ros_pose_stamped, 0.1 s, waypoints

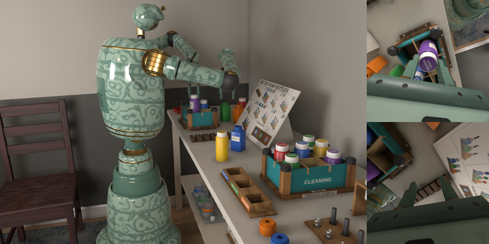R 500 -142 990, 0 1 -100, 79 -61 0, 52. L 380 9 986, 1 0 -100, -64 77 0, 41. Base. Camera -415 -1559 1325, 40 88 -27, 90 -43 -4
right_pose: {position: {x: 0.5003, y: -0.1421, z: 0.9901}, orientation: {x: -0.898, y: -0.440, z: -0.002, w: 0.002}}
right_gripper: {position: 0.0522}
left_pose: {position: {x: 0.3797, y: 0.0095, z: 0.9859}, orientation: {x: -0.339, y: 0.941, z: 0.000, w: 0.003}}
left_gripper: {position: 0.0408}
base: {forward: 0.0000, left: 0.0000, turn_left: 0.000}

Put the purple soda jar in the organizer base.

right_pose: {position: {x: 0.4997, y: -0.1417, z: 0.9899}, orientation: {x: -0.898, y: -0.440, z: -0.001, w: -0.003}}
left_pose: {position: {x: 0.3789, y: 0.0093, z: 0.9327}, orientation: {x: -0.339, y: 0.941, z: -0.001, w: 0.004}}
left_gripper: {position: 0.0351}
base: {forward: 0.0003, left: -0.0003, turn_left: 0.000}
